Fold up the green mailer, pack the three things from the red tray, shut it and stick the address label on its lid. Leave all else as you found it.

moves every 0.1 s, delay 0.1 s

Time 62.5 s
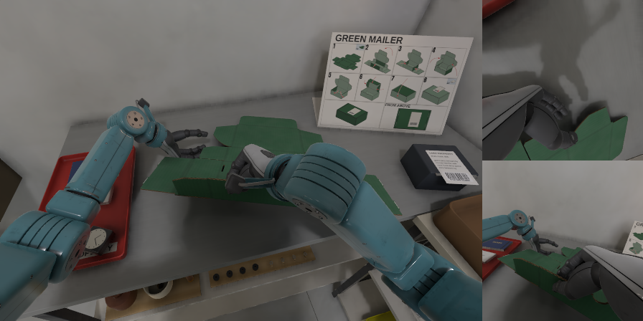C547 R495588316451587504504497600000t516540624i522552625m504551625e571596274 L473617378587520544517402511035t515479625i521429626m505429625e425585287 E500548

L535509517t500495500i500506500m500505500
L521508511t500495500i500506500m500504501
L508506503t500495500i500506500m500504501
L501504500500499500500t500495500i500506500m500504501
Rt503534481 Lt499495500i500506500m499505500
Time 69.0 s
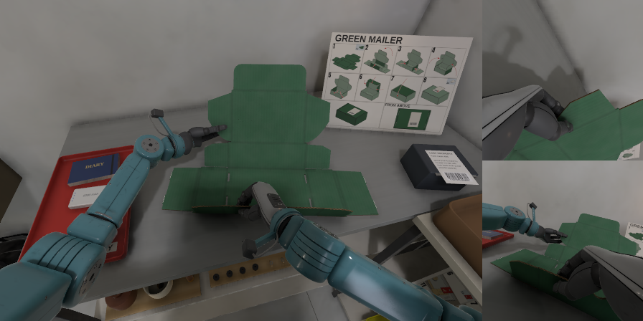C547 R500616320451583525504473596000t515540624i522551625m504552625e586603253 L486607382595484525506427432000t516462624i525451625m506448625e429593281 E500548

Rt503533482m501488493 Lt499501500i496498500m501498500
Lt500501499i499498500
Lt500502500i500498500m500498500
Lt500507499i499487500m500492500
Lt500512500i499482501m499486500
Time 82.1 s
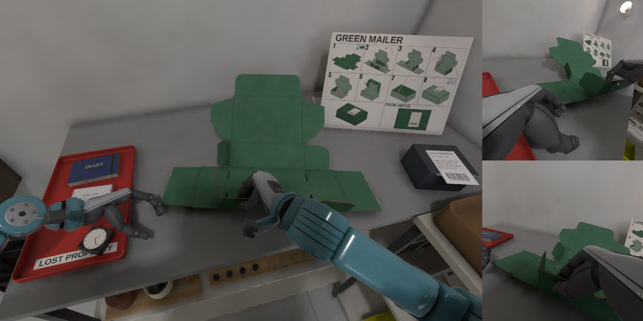C547 R500609322451586515504485599000t515540624i521551624m503552624e584600261 L447620314575561474474490404051t515486624i522420625m504420625e375578238 E500548

R501480517483500500500 L502504534
R500481516484500500500 L502501531
R500486512487500501500 L503500520
R500493506 L503499507
R500504497503500500500 L504496500
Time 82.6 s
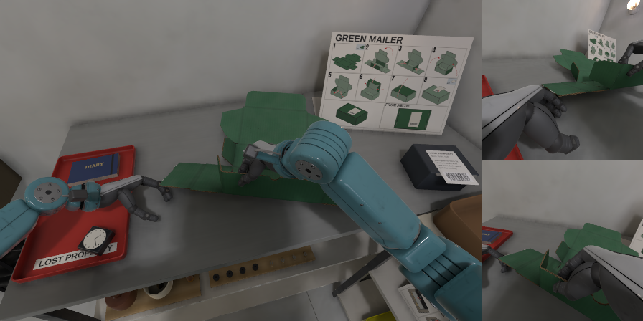C547 R500599329449585489504515599000t515540624i521551624m503551624e577593276 L449623327575561473474489404051t515486624i522420625m504420625e382585249 E500548

R500515487513500499500e514511479 L505491499
R499524480520500499500e520518466 L507488499
R499527478523500499500 L510486500
R499529480521500500500 L513485500
R499530483516499500500 L517483499i499500500e497494506
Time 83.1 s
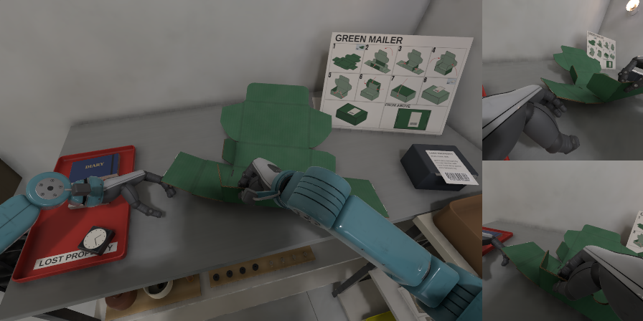C547 R500607324451586511505490599000t515540624i521552624m503551624e583599264 L452619327575561474474490404051t515486624i521420625m504420625e382583250 E500548

R499527488506499500500 L522481499
R500518496491500500500 L528478500
R500510501485500500500 L535478500
R500508501489500500500 L539482499i501500500
L541487499
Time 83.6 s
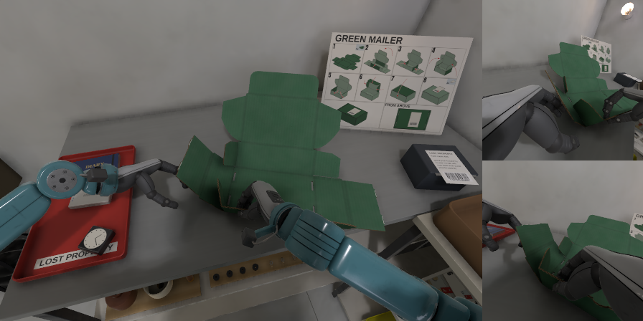C547 R500616320450586514504486599000t515539624i521551624m503552624e585602256 L465608327575561474475490404050t515486624i520421625m504420625e383582256 E500548

L541491499
L539496499i501499500
L532501499
L525504499i501498500
L519504499
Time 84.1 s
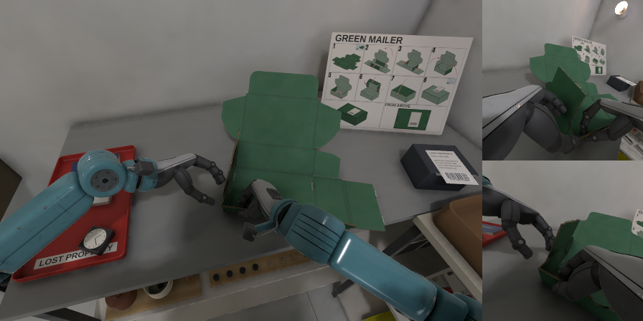C547 R500616320450586513504488599000t515539624i521551624m503553624e585602257 L486604326575561474474490404050t515486624i521422625m504420625e393588264 E500548

Rt505535482i498480490 L509500500i501496500
L493492501i500495500
L476487501i500495501
L461485502
L452485502
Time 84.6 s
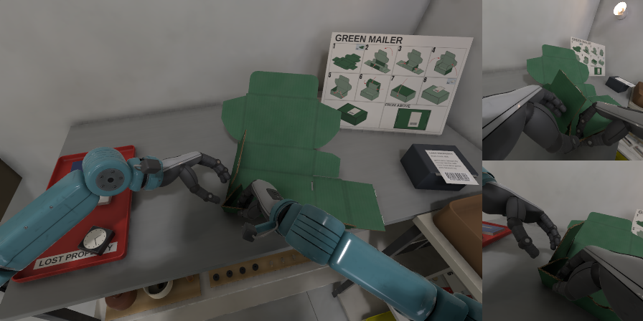C547 R500616319450586513504488599000t515539624i522551625m503553624e585602257 L485601326575561474475490404052t515486624i521419625m504420625e393588264 E500548

L448486502i500501500
L453484502i500502500
L466480502i500503500
L480482501
L492490501
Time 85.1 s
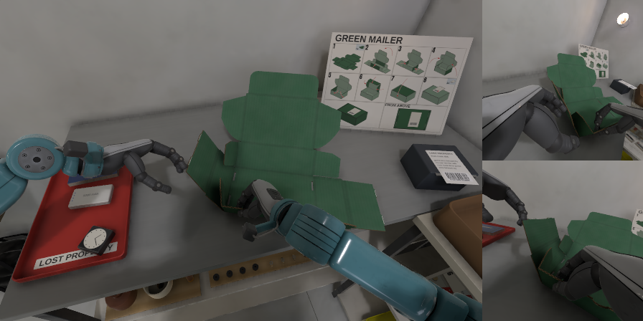C547 R500616320450586513504488599000t515539624i522551625m503553624e585602257 L462592327575561474475490404051t515486624i521419626m504420625e379576257 E500548

hold
hold
hold
R500507498t502520492i498489495m501493497 Lt500495500i500506500m500505500
R500506498t500502500i500499500m500499500 Lt500489500i500511500m500511500
R500505499t500499500i500501500m500501500 Lt500495500i500503499m500502500
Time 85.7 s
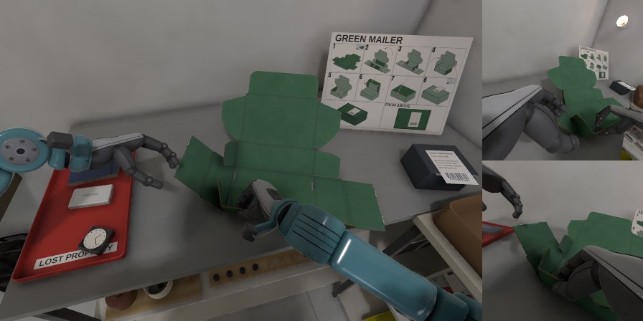C547 R500616319450586512504488599000t515539624i521551625m503553624e585602257 L460590327575561474474490404049t515485624i521422626m504421625e378574257 E500548

R500504499t500499500i501501500m500502500 Lt501484497i500510498m500505499
Rt500499499i500502500m500502500 Lt500498500i500503500m500504500
Rt500499499i500503500m500503500 Li500501500m500501500
R500500500t500493500i500510500m500509501 Lt501490498i500507498m500505499
Rt500487500i500516500m500515501 Lt500501500i500501500m500501500
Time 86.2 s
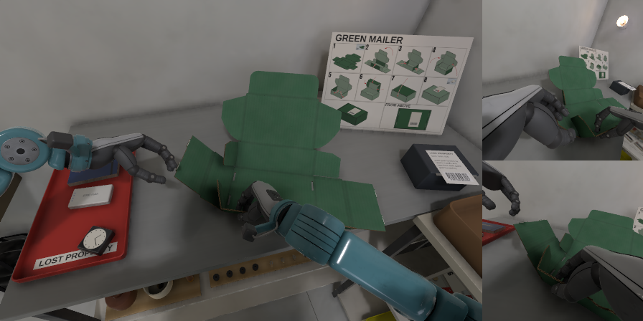C547 R500617319450586511504490599004t516536624i522554625m503555624e585602257 L460590327575561473474490404029t515475624i521431625m504430625e378574257 E500548

R500498501t500484500i500518500m500516500 Lt500495499i500504500m500503500
Rt500487500i500514500m501513500 Lt499506502i500496502m500499501
Lt500504501
Lt500504501i500497500
hold
